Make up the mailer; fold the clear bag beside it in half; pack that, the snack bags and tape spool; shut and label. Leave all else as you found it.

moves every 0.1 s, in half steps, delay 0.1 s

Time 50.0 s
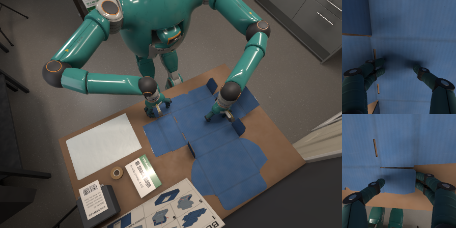C566 R487696340515599505411516458066t500461645i512543647m488544647e406624339 L557697332501600499409501458060t500539646i512461647m488462647e590631398

R514472502504500495500i500495499m500495500 Li500503499
R516454502505500489500i500495499
R525448507509500484500m500497499
R541452515i500497500 Li500500501
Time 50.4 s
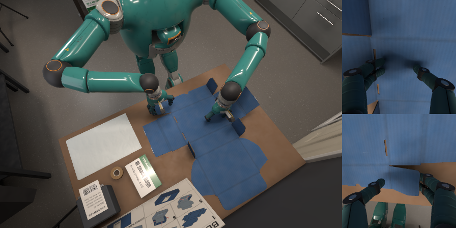C566 R491690341520598507411521458061t500461645i512539646m488540647e406622339 L557697332501600498409500458060t500539646i512463646m488462646e590632398

R558462524i500497500m500499500 Li500499501
R578484534495500509500e597496472
R591506539493500517500e632500472
R589532539494500513500e623512482 Li500498500
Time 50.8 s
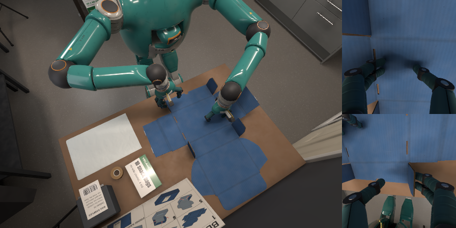C566 R503682347522597508412523459060t500461645i512538646m488538647e416621335 L557697332501600498409500458059t500539646i512463646m488461646e590632398

R577554531
R551566520i500499500 Lt500503500
R526560509 Lm500504502
R506500500497500497500i500501500
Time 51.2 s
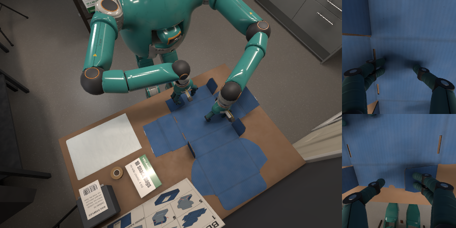C566 R519691354516599505411517458059t500461645i512536646m488539647e438626333 L557697332501600498409500458060t500539645i512463646m488461646e590632398

R493442494495500496500 Li500497501
R486416474495500496500i500501500 Lt500503501
R482418454497500497500
R475434433
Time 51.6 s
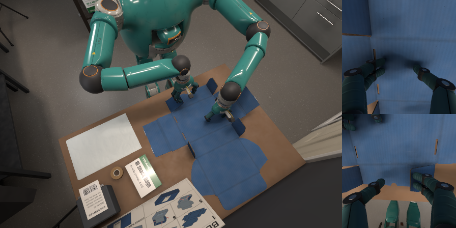C566 R518683353517598502411516458060t500461645i512537646m488538647e436621333 L557697332501600499409501458060t500539645i512463646m488462646e590632398

R468450421502500501500 Li500497501
R457476416e448484507
R446500417504500501500e446494508
R437514419 Li500496501
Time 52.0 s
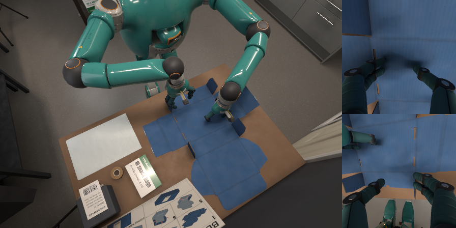C566 R510671337518598502411517458060t500461645i512538646m488538647e426616334 L557697332501600499409501458060t500539645i512463646m488461646e590632398

R435522420 Lm500504502
R434524422
R436526423501500502500
R439536425 Lm500505503
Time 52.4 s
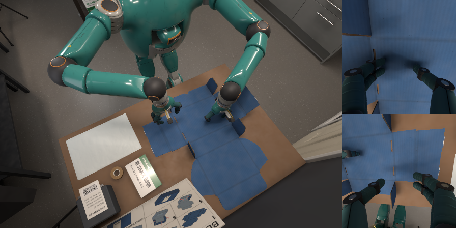C566 R495675321518598503411518458060t500461645i512538646m488538647e413617337 L557697332502600499409501458060t500539645i512463647m488461646e590632398

R446550433
R456566442501500502500 Lt500504501m500505502
R470578457
R486574475502500501500e501526498 Li500497500
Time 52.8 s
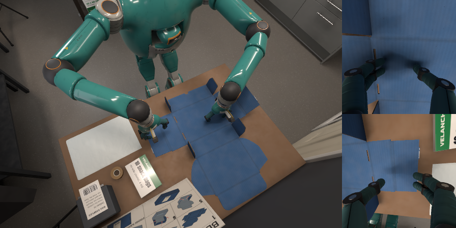C566 R483685307517599505411517458060t500461645i512538646m488538647e408622338 L557697332502600499409501458060t500539645i512461647m488462647e590631398

R499560489e505518497
R503534497
R503514497 Lt500503501i500498500
Li500499500
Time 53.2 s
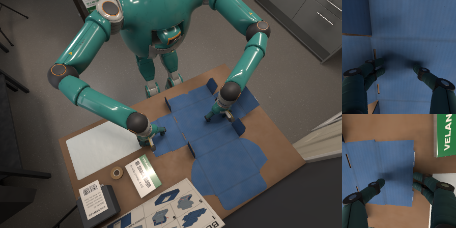C566 R481696304516599505411517458059t500461645i512538646m488537646e408626337 L557697332502600499409501458061t500539645i512460647m488462647e590632398

hold
R502510499i500501501m500502501 Li500500499
Li500501500
R504510499
R512506503 Li500502500
R519504507m500502501
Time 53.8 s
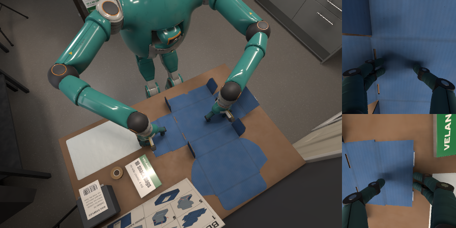C566 R481696304516599505411516458059t500461645i512538646m488537646e408626337 L557697332501600499409501458061t500539646i512460647m488462647e590632398

R523504508i500501500 Lt500502501m500504501
R523502508
R519498507i500497500m500497501 Lm500504501
R514492504i500494500m500494501
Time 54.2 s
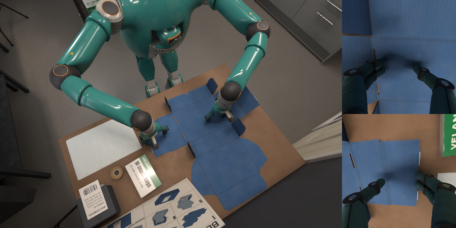C566 R484695305515599505410516458065t500461645i512543647m488544647e410626337 L557697332501600499409501458060t500539646i512462646m488462647e590632398

R512482503i500491499m500491500
R512474503i500489499m500489499
R517468507i500488499m500488499
R523464508i500487499m500487499
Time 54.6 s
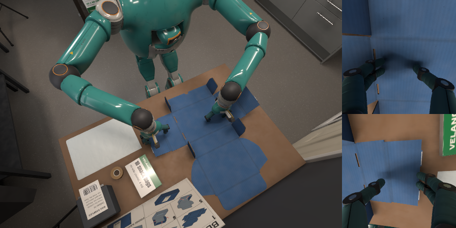C566 R484692306515599505410516458067t500461645i512545647m488545647e410625337 L557697332501600499409500458060t500539646i512462646m488461646e590632398

R530464512i500486499m500485499
R530468512i500485498m500484498 Lt500503501
R499486498i500484498m500483498
R462512479i500484498m500483498
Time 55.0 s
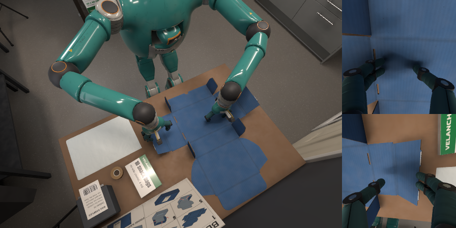C566 R487684307515599504410515458065t500461645i512543647m488544647e412622336 L557697332501600498409500458060t500539646i512462646m488461646e590632398

R453538473i500490499m500489499 Li500501501
R466556478i500504501m500504501
R486558490i500508501m500508501
R501548498i500508501m500508501 Lt500503500
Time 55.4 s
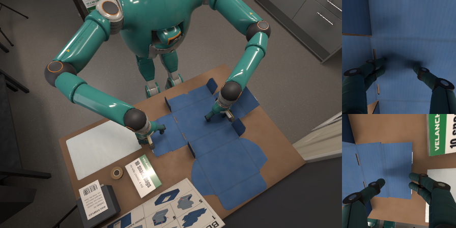C566 R480690304516599505411517458051t500461645i512529645m488529646e407624338 L557697332501600498409500458060t500539646i512462647m488462646e591632398

R506528500m500505500
hold
Lm500504502
Ri500501500
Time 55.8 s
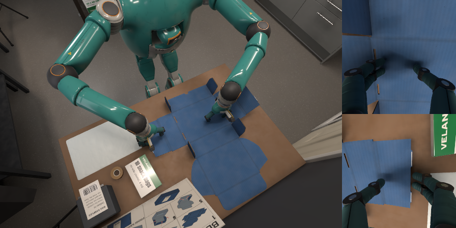C566 R480696304516599505411517458059t500461645i512537646m488536646e407627338 L557697332502600498409501458060t500539645i512462647m488462646e590632398

Ri500502500m500503501 Lt500502501
R509504498e504494499
R516504502
R519504505m500502501
R519504507
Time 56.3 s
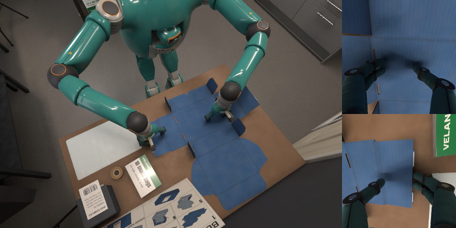C566 R481696304516599505411517458061t500461645i512538646m488539647e408626337 L557697332502600499409501458060t500539645i512462647m488462647e590631398

R523506508i500498500 Li500499500
R525504509m500496500 Li500499500
R521498508i500492500m500492500 Li500500499
R515492504i500490500m500489500 Li500501500
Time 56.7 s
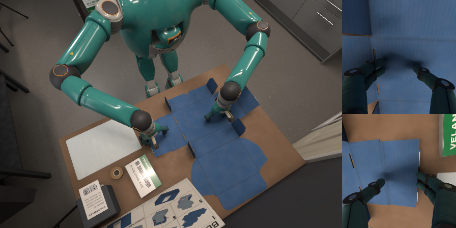C566 R483695305515599505410516459068t500461645i512545646m488547647e410626337 L557697332502600499409501458060t500539645i512462647m488461647e590632398

R512482501i500489500m500489500
R514472504i500487500m500487500
R519466505i500486499m500486499
R525464509i500485499m500484499
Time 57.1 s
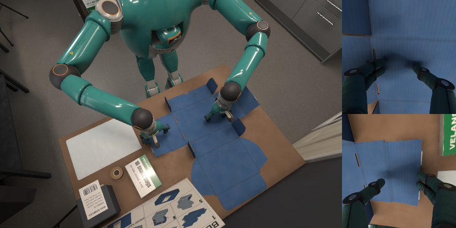C566 R484692306515599505410516459067t500461645i512545647m488545647e411625337 L557697332501600499409501458060t500539645i512462647m488462647e590632398

R534462513i500484499m500483499 Li500499500
R534466513i500483498m500482498
R501488496i500482498m500481498
R463514477i500482498m500481498
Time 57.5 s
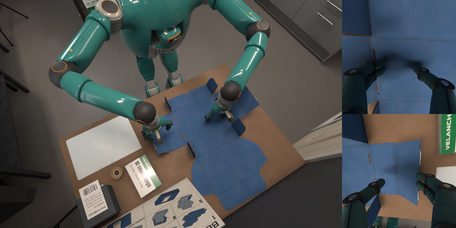C566 R488683308515599504410515459065t500461645i512543647m488543647e413622336 L557697332501600499409501458060t500539645i512462647m488461647e590632398

R453542473
R464558480i500501500m500501500 Li500499500
R484560489i500509501m500509501
R499548496i500511501m500511501
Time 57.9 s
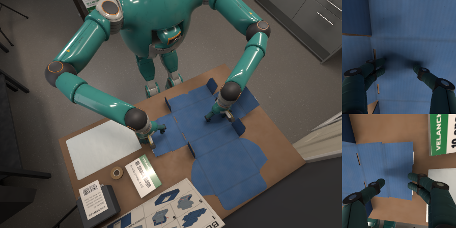C566 R480690304516599505411517458049t500461645i512527645m488526645e407624338 L557697332501600499409501458060t500539645i512462646m488462646e590632398

R505528497i500508501m500508501e504504499
R503510497
hold
Rm500503500
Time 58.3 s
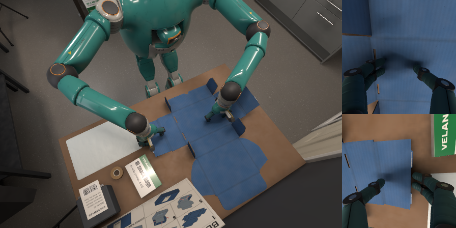C566 R480696304516599505411517458059t500461645i512537646m488536646e408626338 L557697332501600499409501458060t500539645i512462646m488462646e590631398

hold
R510504501
R519504505m500503501
R523502506m500502501
R523500506
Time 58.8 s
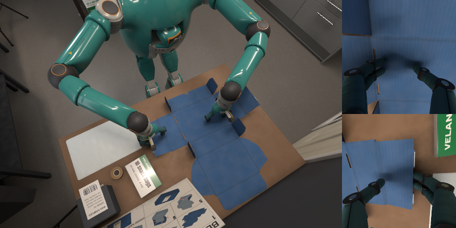C566 R481696304516599505411517458061t500461645i512539647m488539646e409626337 L557697332501600499409501458060t500539645i512462646m488462646e590631398

R521490506i500496500
R517474505i500493500m500494500
R521452506504500495500i500490500m500491500
R528440510i500488500m500489500
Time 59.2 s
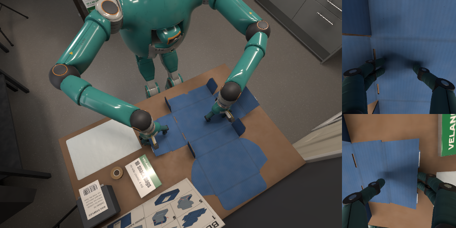C566 R483693305515599505410516459068t500461645i512546647m488546647e410625337 L557697332501600499409501458060t500539645i512462646m488461646e590631398

R549436519501498498500i500487499m500488499
R569438529499498504500i500488499m500489499 Lm500505501
R582452535498500506500m500494499
R589468539498500506500m500497500
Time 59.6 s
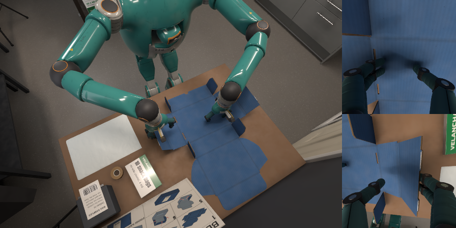C566 R493679310516599505411517458058t500461645i512536646m488536646e415620336 L557697332501600499409501458060t500539645i512462646m488462646e590631398

R589488539499500504500i500497500m500499500e580488489 Lm500505502
R576500533499500502500
R527488507i500499500m500501500
R472468480 Li500500501
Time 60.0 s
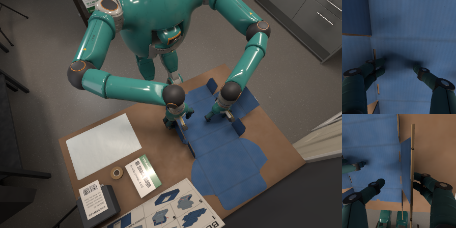C566 R510675318513599504410513458056t500461645i512534646m488535646e431618333 L557697332501600499409500458060t500539645i512462646m488462646e590632398

R442462468i500501500m500502500
R438466469m500503500
R439472467i500502500
R442478468
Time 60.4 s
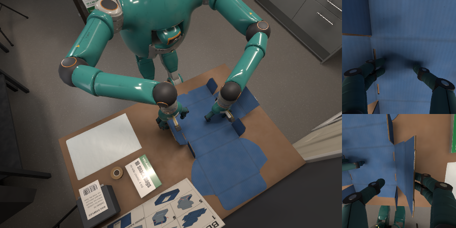C566 R501667314513599504410514458058t500461645i512535646m488536646e423615335 L557697332501600499409501458060t500539645i512462647m488462646e590632398

R465488478i500502500
R489498489i500502500
hold
hold
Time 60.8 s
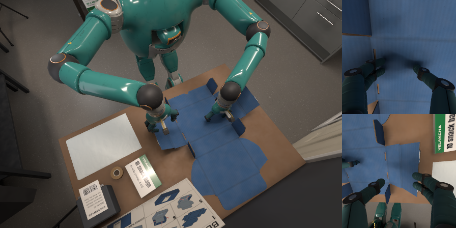C566 R493664310513599504410514458059t500461645i512537646m488538646e417614336 L557697332501600499409501458060t500539645i512462647m488462647e590632398

R504508530492500500500t500504500i500496500m500496500 L500508500
R506512562482502499500t500512500i500488500m500488500 L496482501
R504510576478502498500 L474472503498500501500
R501506579480502499500t500512500i500488500m500488500 L452472508496500501500t500499499i500500499m500499499
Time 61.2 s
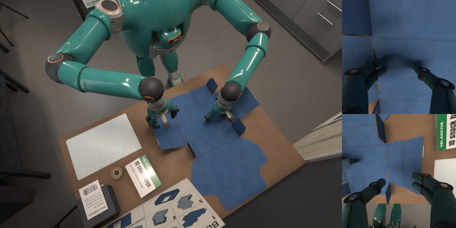C566 R493665316513599497410511458052t500465645i512533646m488534646e414613337 L556696332501600500409501458060t500541646i512462647m488465648e590631398

R501510579479502501500t500504499i500497499m500497499e493486504 L437488512496500499500m500496498
R504512578479502501500t500515495i500489497m500489497e504482501 L436500514496500499500t500498500m500496499
R504514578480500499500t500502500i500499500m500499500 L441510513t500499500
R503516573482500499500t500512497i500490498m500490498 L450516509498500499500
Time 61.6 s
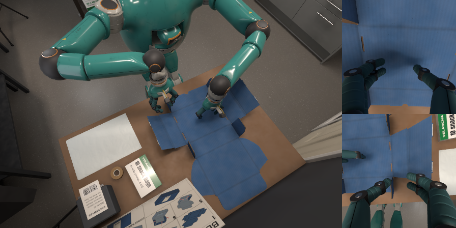C566 R494666333514597480409504458029t500477644i512523645m488523645e412610338 L544692334502600496409500458060t500540645i512462646m488463647e587629396

R502524554486502498500t500496503i500502502m500502502 L469522506
R501534534492502500500t500506499i500495499m500495499 L489526503
R500540515498500501500t500494503i500504502m500504502 L500528500
R501538504t500495501 L500528500
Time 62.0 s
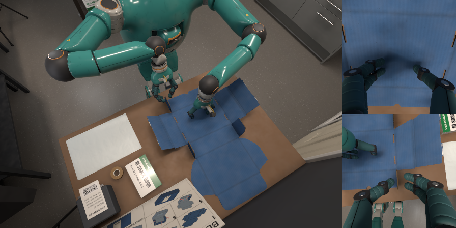C566 R495671345514594468409500459020t500482644i512519646m488519646e417611336 L537696335502600495409500458060t500539645i512462646m488462647e584631394

R500524500i500504501 L500532500
L500540500
L502542501
Lt500502501
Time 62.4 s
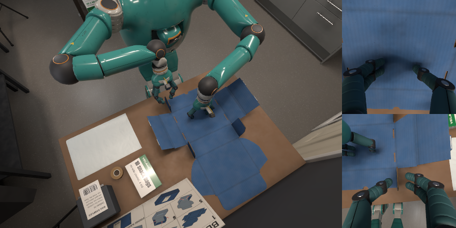C566 R495676346514594468409499458027t500477645i512521646m488522647e418614336 L537697335502600495409500458060t500538645i512462646m488460645e584632394

Li500501501
Lt500503501m500503503
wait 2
R501500496 Lt500504502i500501501m500504503
R501498496
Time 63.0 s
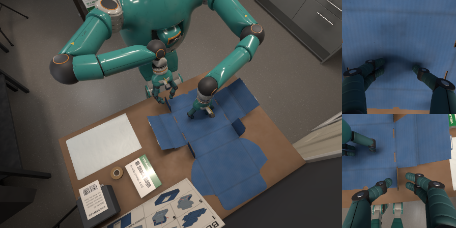C566 R495676346514594468409499458028t500477645i512522646m488522647e418614336 L537697335503600496409500458060t500538645i512462646m488460645e583632393

Lm500504503
Lt500505501
Lt500505501i500501500m500504503
Lm500505503
R502514494t500504500i500495500m500495500 Lt500505501
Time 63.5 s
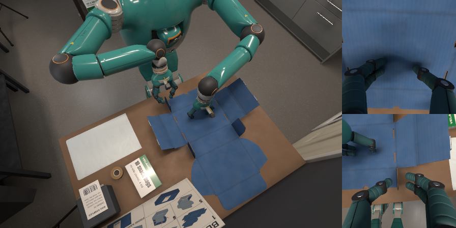C566 R495676346514594468409499458028t500477645i512522646m488522647e418614336 L537697335502600496409500458059t500538645i512462647m488461646e583632393

R502534494
R502548494t500504500m500494500 Lt500505501
R502552494t500504500i500495500m500494500 Li500499500
R502540494t500504500i500495500m500494500
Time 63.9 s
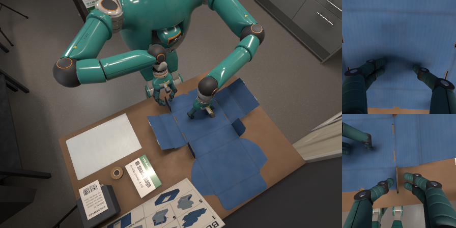C566 R495683345514594468409499458019t500481645i512517646m488517647e419617335 L537697335503600496409501458059t500538645i512462647m488461646e583632393

R501520496t500504500i500495500m500494500 Lt500506501
Rt500504500i500495500m500494500 Lm500505503
R501502496t500504500i500495500m500494499
Rt500504500i500495500m500494499
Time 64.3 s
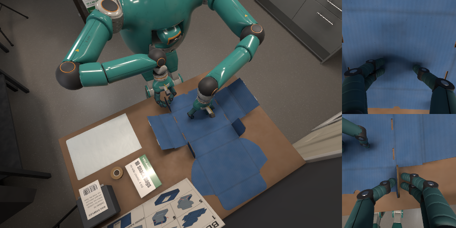C566 R495687345514594468409499458008t500486645i512511647m488510647e419621335 L537697335503600496409501458060t500539645i512462647m488462646e583632393

Rt500504500i500495500m500495500
Rt500504500i500495500
Rt500501499i500499499m500499499 Lt500506501
R506498485507500504500t500506497i500496497m500495497e504488501
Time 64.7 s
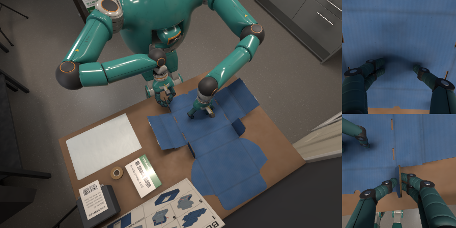C566 R495687345514594468409499458000t500489646i512507647m488506647e419621335 L537697335503600496409501458060t500539646i512462647m488462647e583632393

R517490467518500509500t500511494i500492495m500491495
R525486455527500514500t500513494i500491496m500490495 Lm500504502
R528490450529500514500m500491496
R530496444530500512500
